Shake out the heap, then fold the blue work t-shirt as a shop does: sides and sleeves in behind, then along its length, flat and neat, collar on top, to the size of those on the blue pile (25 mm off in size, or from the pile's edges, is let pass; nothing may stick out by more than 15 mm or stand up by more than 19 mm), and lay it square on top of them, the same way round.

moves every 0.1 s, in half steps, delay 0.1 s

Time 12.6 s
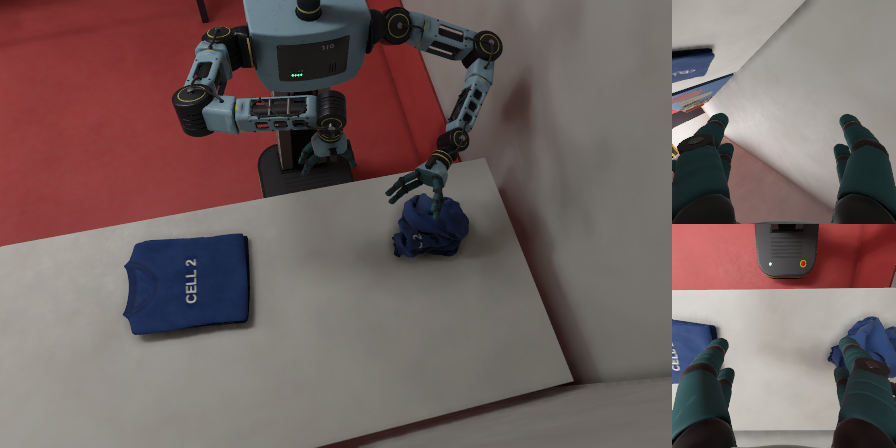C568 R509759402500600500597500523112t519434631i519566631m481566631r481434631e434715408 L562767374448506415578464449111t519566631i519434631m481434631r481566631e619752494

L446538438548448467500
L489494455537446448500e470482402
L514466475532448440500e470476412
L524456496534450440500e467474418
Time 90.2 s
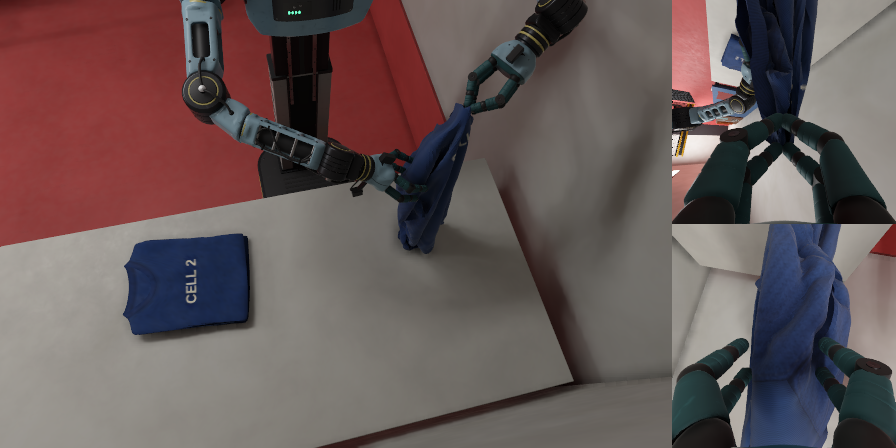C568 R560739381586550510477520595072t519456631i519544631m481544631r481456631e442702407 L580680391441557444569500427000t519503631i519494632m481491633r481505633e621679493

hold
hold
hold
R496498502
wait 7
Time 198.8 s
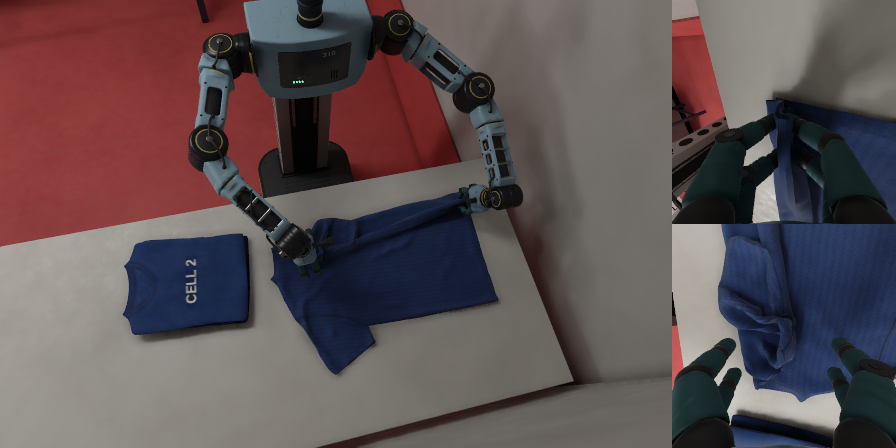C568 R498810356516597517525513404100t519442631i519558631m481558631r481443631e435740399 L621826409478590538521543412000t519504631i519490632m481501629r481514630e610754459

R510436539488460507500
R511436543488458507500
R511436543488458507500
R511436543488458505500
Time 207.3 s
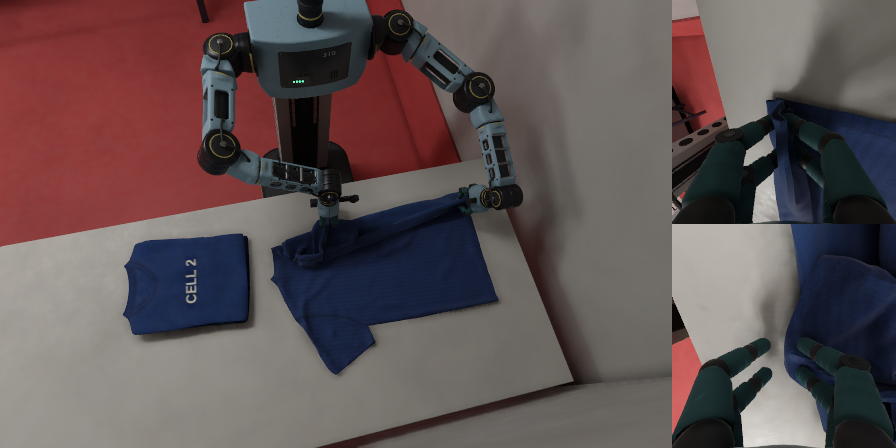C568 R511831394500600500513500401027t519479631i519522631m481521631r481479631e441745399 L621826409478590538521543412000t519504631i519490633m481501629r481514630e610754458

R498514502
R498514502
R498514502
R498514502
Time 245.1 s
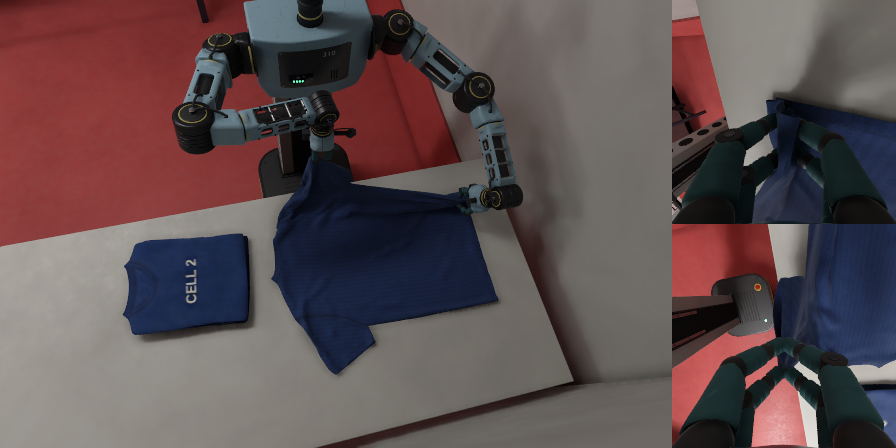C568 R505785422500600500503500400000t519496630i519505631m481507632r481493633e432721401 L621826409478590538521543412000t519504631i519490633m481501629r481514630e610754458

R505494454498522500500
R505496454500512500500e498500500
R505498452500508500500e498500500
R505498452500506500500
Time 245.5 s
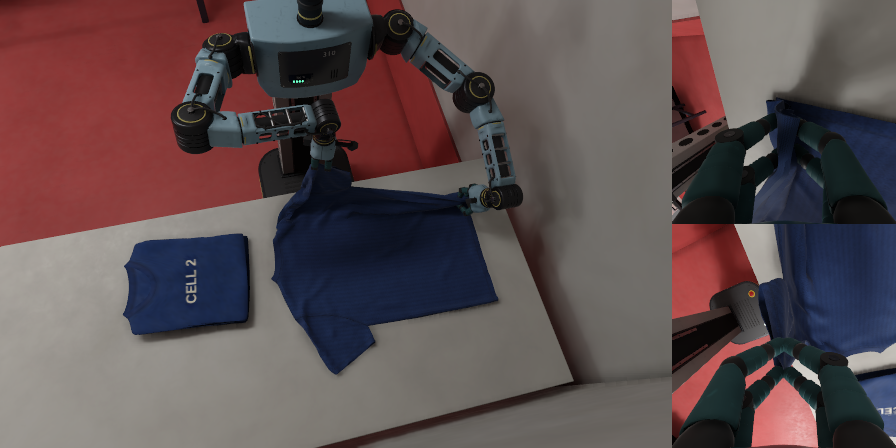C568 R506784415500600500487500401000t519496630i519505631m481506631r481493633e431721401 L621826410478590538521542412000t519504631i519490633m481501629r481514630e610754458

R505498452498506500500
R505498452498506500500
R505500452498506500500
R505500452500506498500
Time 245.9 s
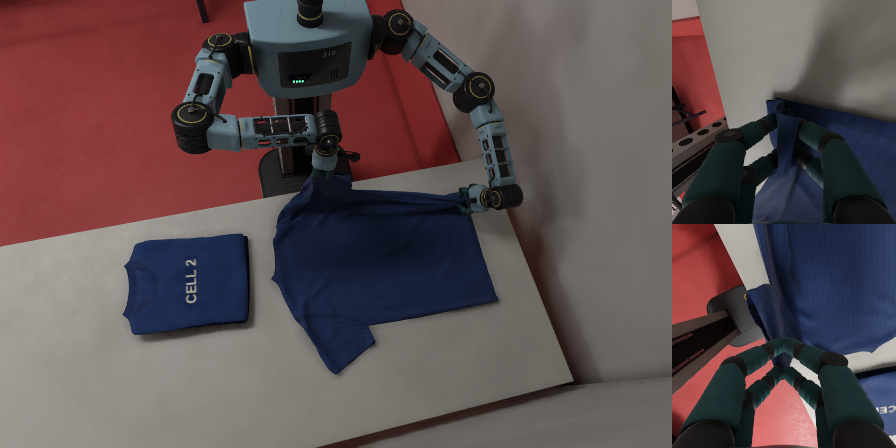C568 R508784407500600500484500401000t519496630i519505631m481506631r481493633e432722401 L622826409478590538521543412000t519504631i519490633m481501629r481514630e610754458

R505504450500506498500
R505506450
R505510448498500500500
R507514448498498500500
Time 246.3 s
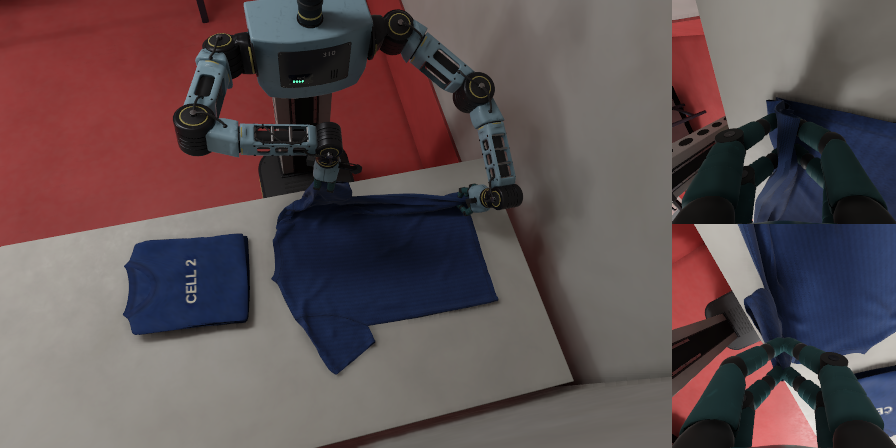C568 R509784399500600501481501402000t519496630i519505631m481505631r481493633e432723401 L621826409478590538521542412000t519504631i519490633m481501629r481514630e610754458

R507516446498496500500
R507518448e518510497
R507518448498494500500e520508497
R505518448
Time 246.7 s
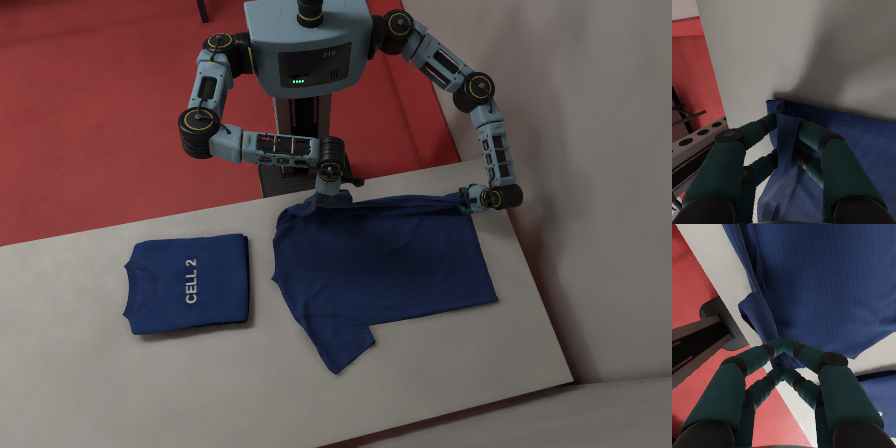C568 R511787390500600500482500402000t519496630i519505631m481505631r481494633e435725400 L622826409478590538521542412000t519504631i519490633m481501629r481514630e610754458

R505518450498494500500
R504512464
R501506480
hold
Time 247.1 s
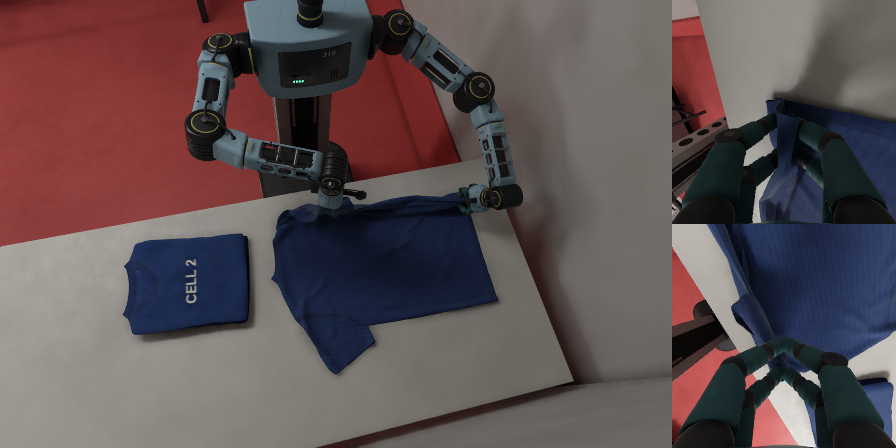C568 R512790382500600500485500401000t519496630i519505631m481505631r481494633e437727400 L622826409478590538521542412000t519504631i519490633m481501629r481514630e610754458

hold
hold
hold
hold
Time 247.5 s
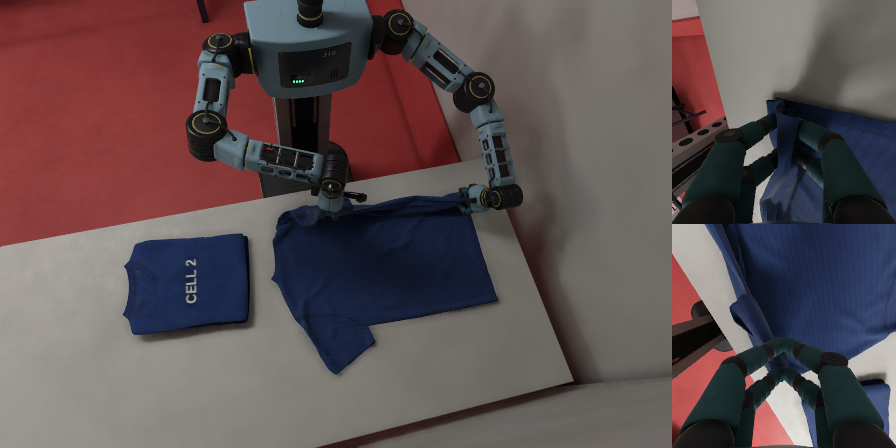C568 R512790381500600500485500401000t519496630i519505631m481505631r481494633e438727399 L621826410478590538521543412000t519504631i519490633m481501629r481514630e610754458

hold
hold
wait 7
R497510488500496500500
R498522476500492500500
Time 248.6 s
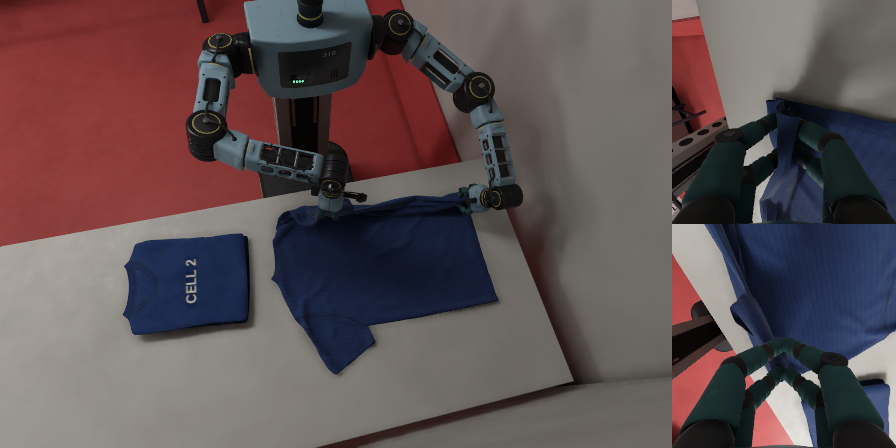C568 R512790381500600499485499401000t519496630i519505631m481505631r481494633e438727399 L622826409478590538521543412000t519504631i519490633m481501629r481514630e610754458

R496532466500490500500
R496536462500488498500
R497538460500488498500
R497538458500488500500
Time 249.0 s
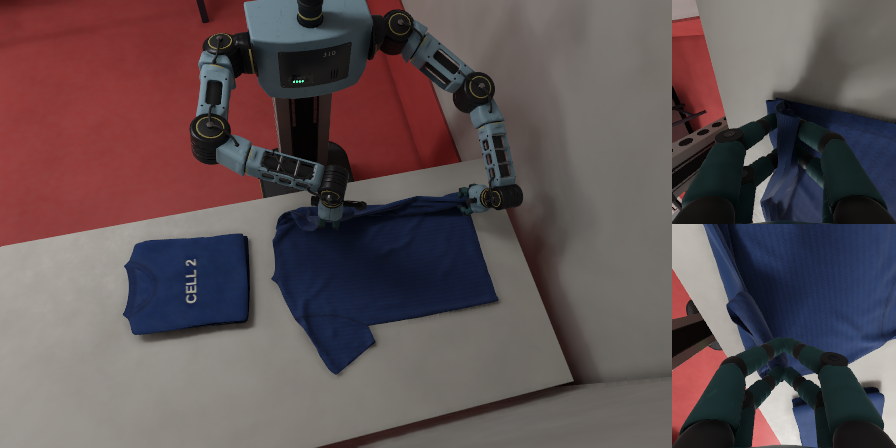C568 R512795376500600500491500400000t519496630i519505631m481505631r481494633e439730399 L622826409478590538521543412000t519504631i519490633m481501629r481514630e610754458

R497538460500488500500
R497538460500488500500
R496538462498486500500
R496538462498486498500
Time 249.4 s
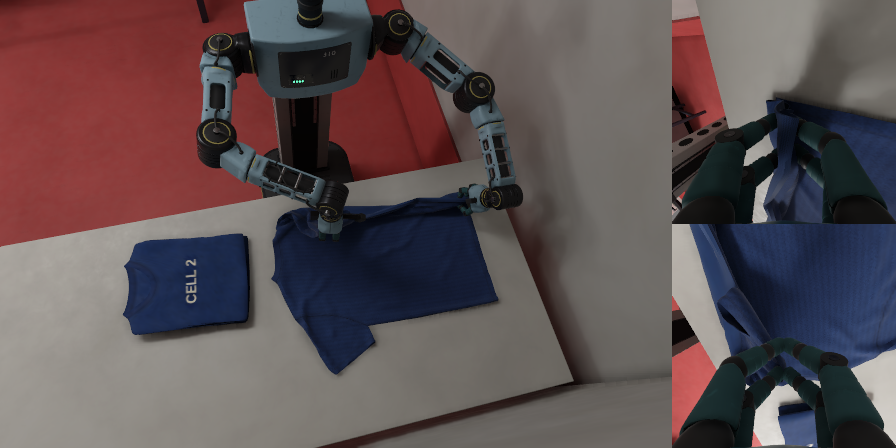C568 R512801369500600501497501400000t519496630i519505631m481505631r481494633e442734399 L622826409478590538521542412000t519504631i519490633m481501629r481514630e610754459

R496538464500486494500
R494538466505484488500
R494540470507482484500
R494542470509482483500
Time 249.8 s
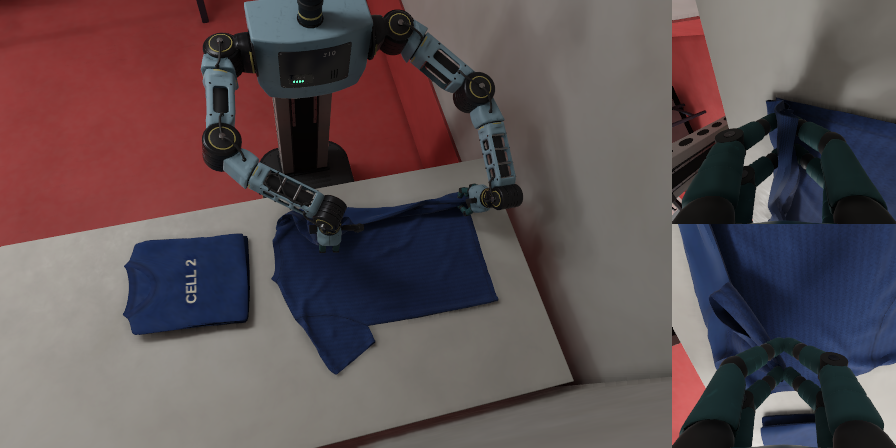C568 R512807363503600503505502400000t519496630i519505631m481505631r481494633e444738399 L622826409478590538521542412000t519504631i519490633m481501629r481514630e610754459

R494544472509482483500
R496542472509482483500
R496544474509482483500
R496544474507482484500
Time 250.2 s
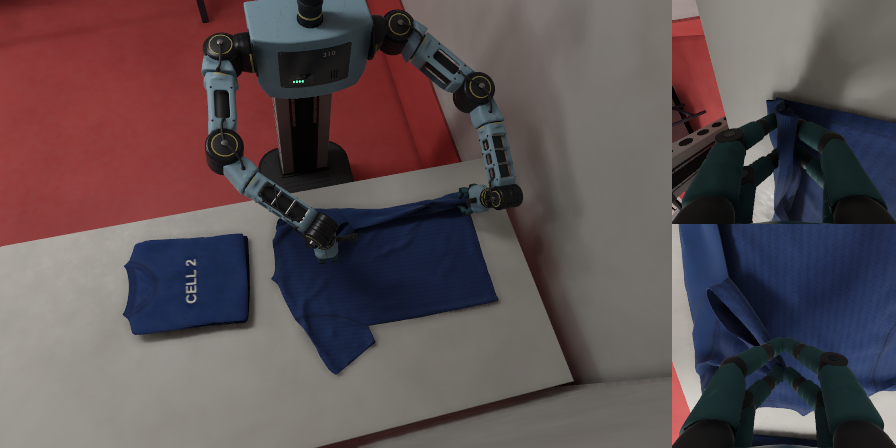C568 R512814358512599509516507402000t519496630i519505631m481505631r481494633e445744399 L621826409478590538521542412000t519504631i519490633m481501629r481514630e610754459

R496548474509488489500
R498548476508494495500
R499546478508498499500
R499546480
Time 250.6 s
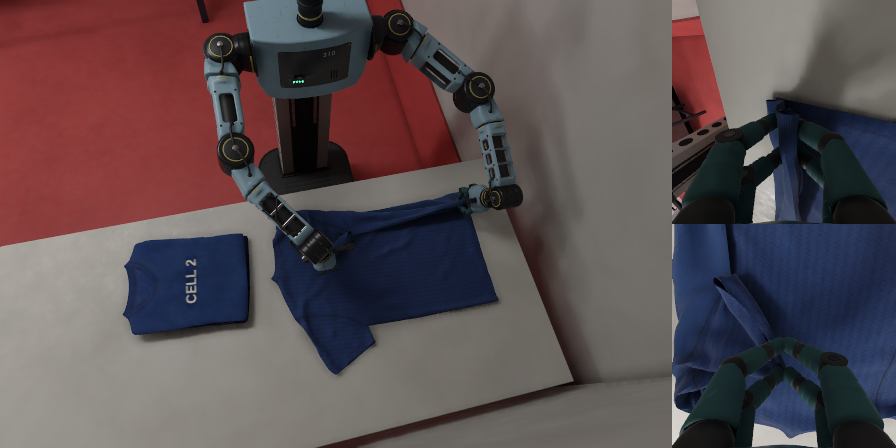C568 R512822354517597515523511403000t519496630i519505631m481505631r481494633e451750401 L621826409479590538522542412000t519504631i519490633m481501629r481514630e610754459

R497536490504500500500e623526552
R496522498e595516542
hold
hold
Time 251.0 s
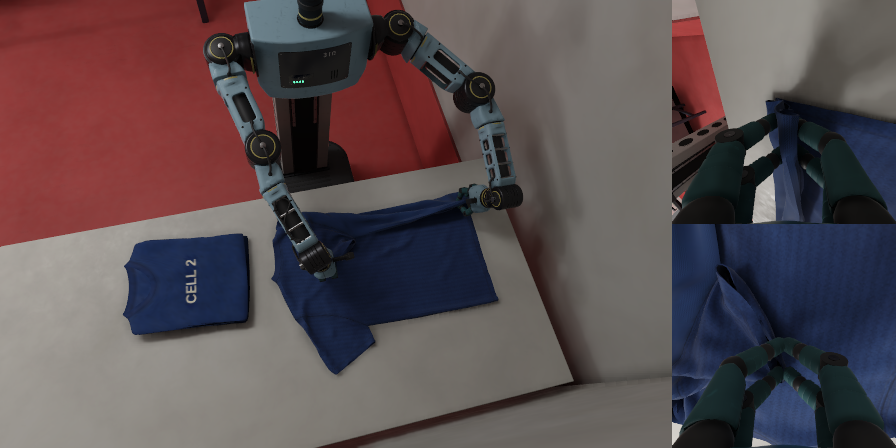C568 R512827351517597518523514404000t519496630i519505631m481505631r481494633e467755407 L622826409478590538521542412000t519504631i519490633m481501629r481514630e610754459

hold
hold
hold
hold
hold
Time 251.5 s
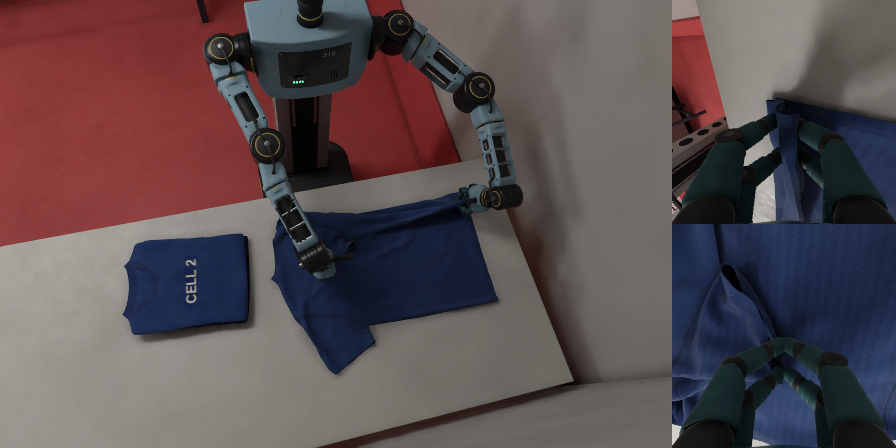C568 R512828351517597518523514404000t519496630i519505631m481505631r481494633e470755409 L622826409478590538521543412000t519504631i519490633m481501629r481514630e610754459

hold
R501500508498500500500 L496504500
R505504508e492504497 L496510496
R509508511496500500500e481506491 L496516494
R509508513496498500500e467508486 L499518492
R509508513496498500500e467506490 L497518492
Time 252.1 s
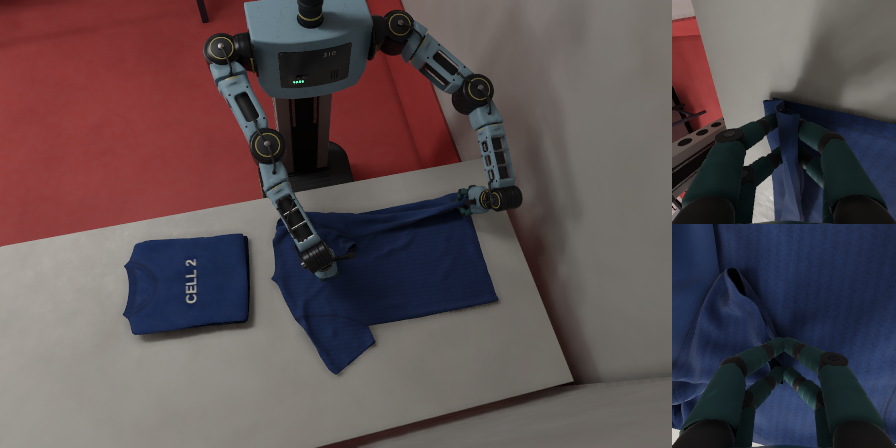C568 R513828351516597517523513403000t519496630i519505631m481505631r481494633e469755408 L621827409478590538521543412000t519504631i519490633m481501629r481514630e609755457

R509506515496500500500e475508490 L496516494
R505504512 L496512496
hold
hold
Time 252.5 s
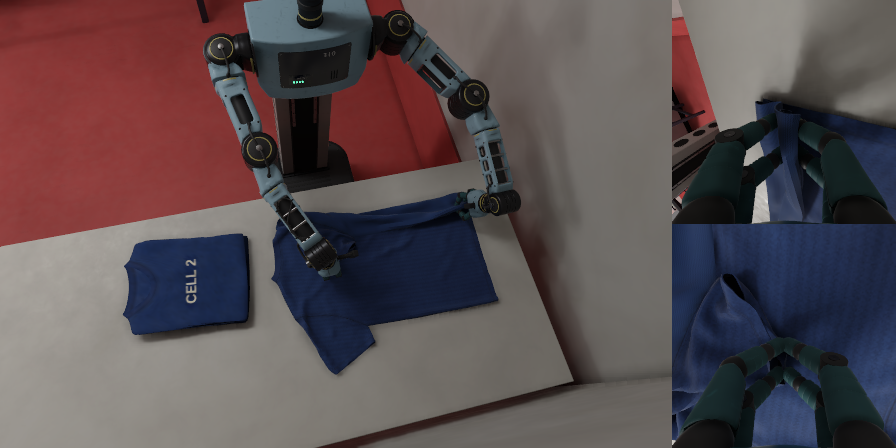C568 R515830353516598515523511403000t519496630i519505631m481505631r481494633e464756406 L621830407478590538521543412000t519504631i519490633m481501629r481514630e606756454

hold
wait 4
Rt500520487i500467476m500468477r500534474 Lt500477485i500536475m500524481r500472483
Rt500506495i500485490m500486490r500516488 Lt500492494i500519488m500507493r500485493
Rt500489500i500508498m500508498r500493497 Lt500511499i500497497m500486501r500502500
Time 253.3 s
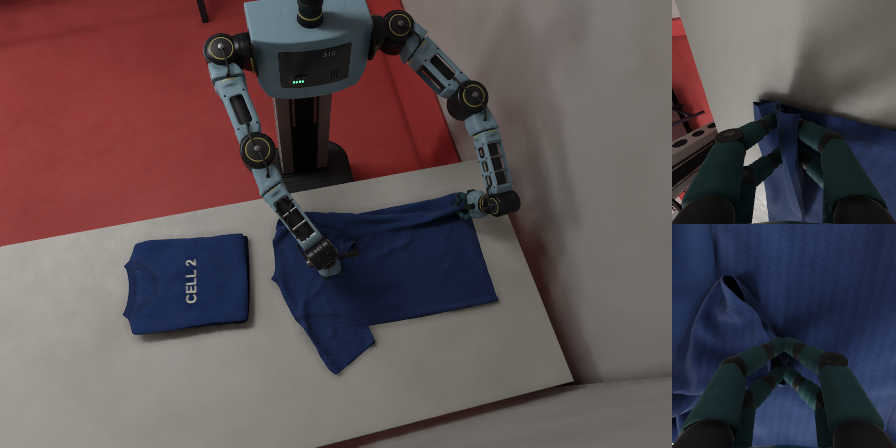C568 R515830353516598515523511403000t519495630i519505631m481505631r481494633e464757406 L621831407478590538521543412000t519504631i519490633m481501628r481514630e606756454

Rt499483501i500517500m500516500r500485499 Lt500516500i500488499m500478503r500508502
Ri500517501m500518501r500483499 Lt500519501i500486500m500477503r500511502
Rt500492501m500513501r500488500 Lt500511501i500489501m500486502r500508502
Rm500505500r500495500 Lt500503500i500496500m500495500r500503500
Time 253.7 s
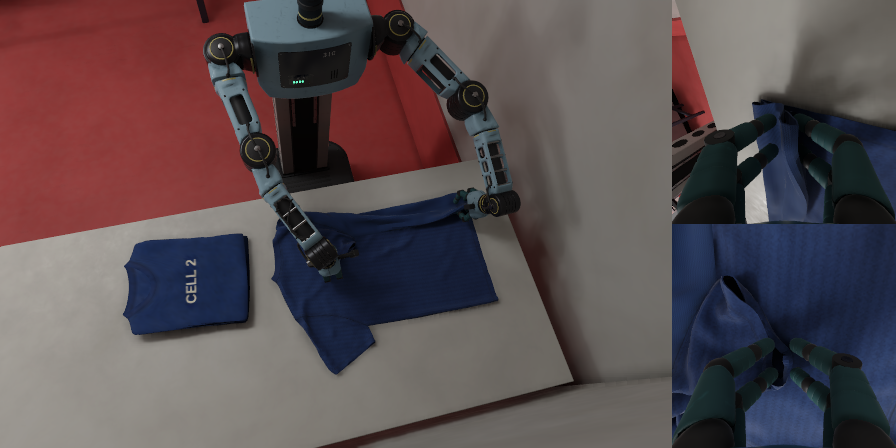C568 R515830353516598515523511403020t518480631i519517631m481518631r481482631e464757406 L621831407478590538521543412021t519519631i519482631m481483631r481519631e606756454

hold
Rm500499500 Lm500501500
Rr500501500
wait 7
R496492504498500500500 L500494496494502498500
R496488504496500498500 L503492488490502497500
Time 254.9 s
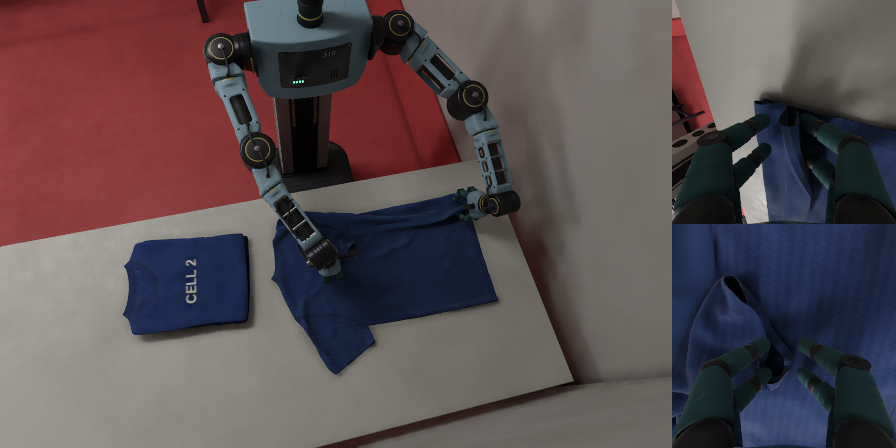C568 R515830353516598515523511403027t519478631i519522631m481522631r481478631e464757406 L621831407478590538521543412028t519522631i519478631m481478631r481522631e606756454

R494484504494500498500 L503490482486502497500
R494482504492498497500 L503490480486500497500
R494480504492498497500 L503486480486500497500
R494478504494500498500 L505484478484500495500
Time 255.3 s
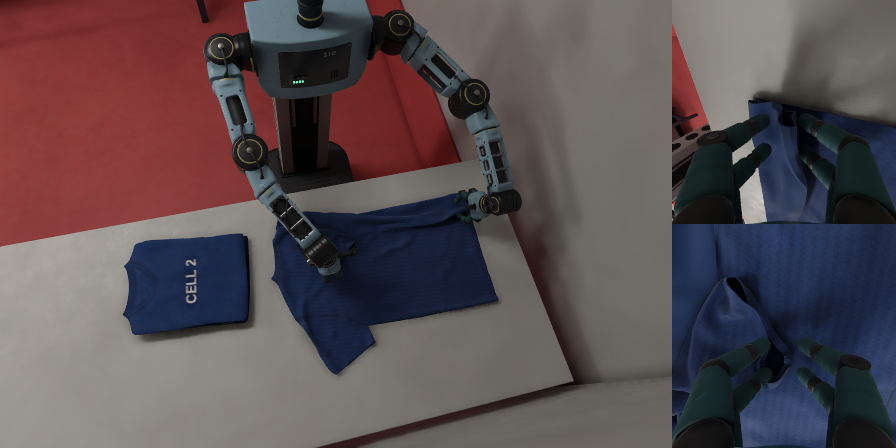C568 R515829353517598512523508403027t519478631i519522631m481522631r481478631e458756404 L622830404480592533521537410028t519522631i519478631m481478631r481522631e607756455

R494474504494500498500 L505478478480500495500
R494470506494500498500 L504474476476500494500
R494466506494500498500 L504468476474500494500
R494464508494500498500 L504464474472500494500
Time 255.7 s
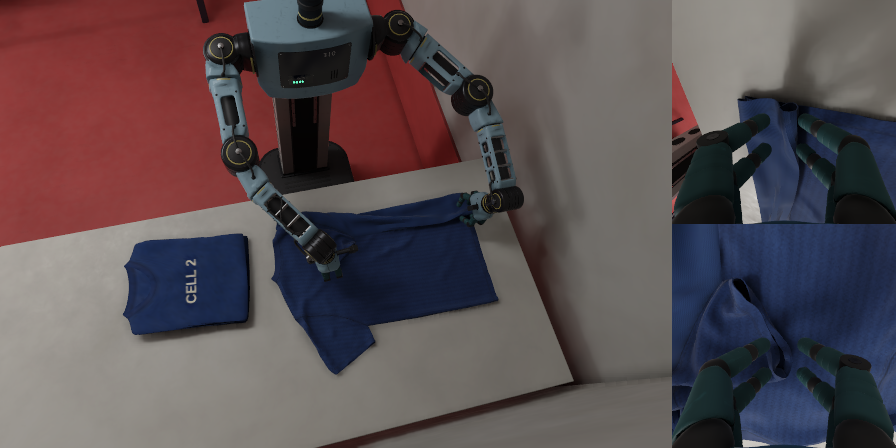C568 R515825353518598508523504403027t519478631i519522631m481522631r481478631e452755402 L624827400482595524522528406028t519522631i519478631m481478631r481522631e609754457

R491460509494500498500e469476490 L501458478472500494500
R489456513494498498500 L499454482474498494500
R489452521494486502500 L493448490480488493500
R486446529494474506500 L488442495489478491500
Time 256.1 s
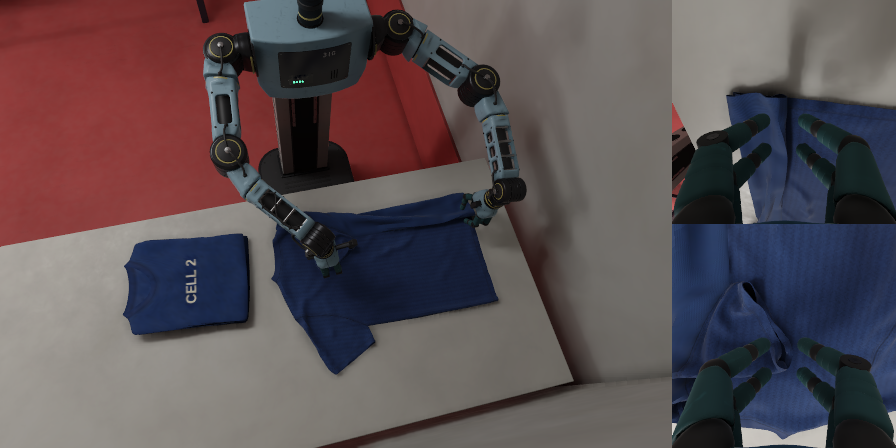C568 R514819354519598505524500403027t519478631i519522631m481522631r481478631e446751400 L624822396486598510523513404028t519522631i519478631m481478631r481522631e614750463

R484444535493462512500 L482436503495468490500
R483440539493458512500 L479432509497464490500
R483438541495456514500 L475430512499462490500
R481436543495456514500 L475430514499462490500
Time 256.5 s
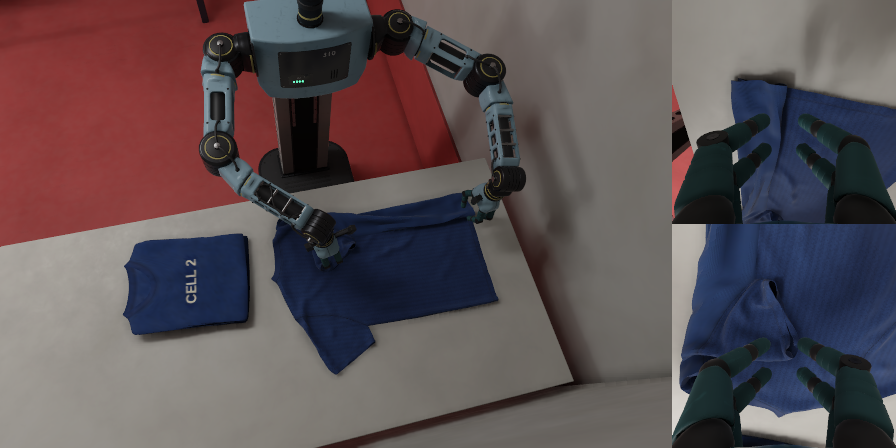C568 R512811358514599503539498408028t519478631i519522631m481522631r481478631e441746399 L623812395490599503537506407028t519522631i519478631m481478631r481522631e617747469

R481436545493456514500 L475430512499462490500
R481436545493454514500 L475430514499462490500
R483438545493454514500e490460499 L473432514499464490500e505488508
R483440543495454514500 L473436516501462492500e505480512
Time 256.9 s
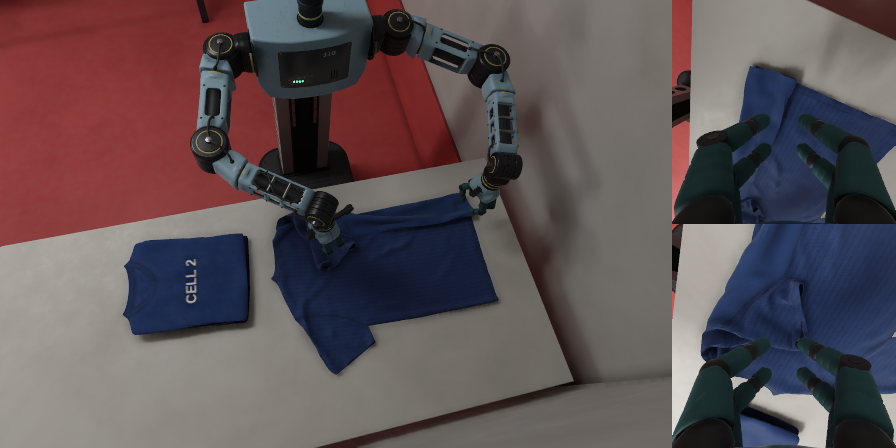C568 R509801365506600502560498420028t519478631i519522631m481522631r481478631e437741399 L619801397496600500556502417028t519522631i519478631m481478631r481522631e619743474

R483448543495456510500 L473442518500460494500e503482508
R485452545498456506500 L471450520500456496500
R485460545500456504500 L468458524500454498500
R485462543502456502500 L468462524500454500500
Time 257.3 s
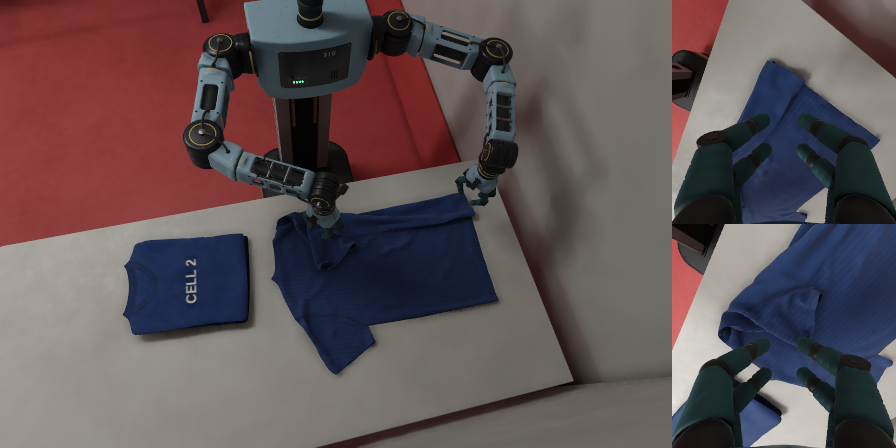C568 R507792371501600499578499437028t519478631i519522631m481522631r481478631e435735399 L615792399500600500572500431028t519522631i519478631m481478631r481522631e620740476

R487466543502456500500 L468466526502454500500
R487468543502456500500 L468466526502454502500
R489468543500456500500 L468466528500452502500
R487468545500456500500 L468466528500452500500
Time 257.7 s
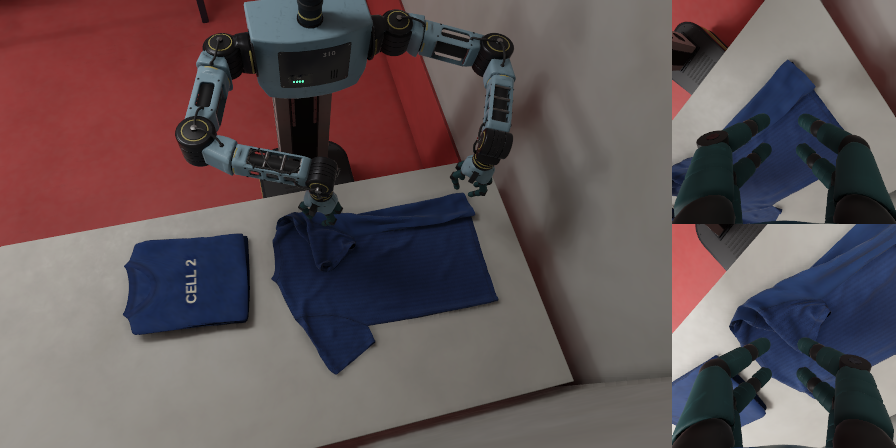C568 R505787378500600499591499458028t519478631i519522631m481522631r481478631e431733399 L610787403501600500587499451028t519522631i519478631m481478631r481522631e621739479

R487468545500456502500 L466468528500452500500
R487468545502456502500 L466468528502452500500
R487468543502458500500 L466468526502452502500
R487468543502458500500 L468468526500454502500
